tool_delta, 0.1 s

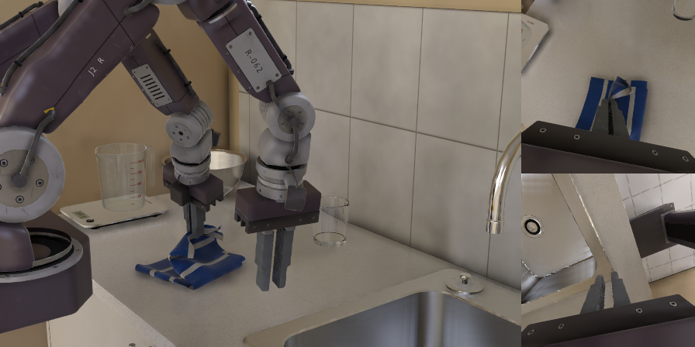R 15 440 1024, -7 98 16, -90 0 -43, 15. L -128 490 1383, -2 90 44, 77 30 -57, 3. Camera 575, 0 26 96, 100 0 0

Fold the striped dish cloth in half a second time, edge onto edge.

R500500500 L500492499502500500497
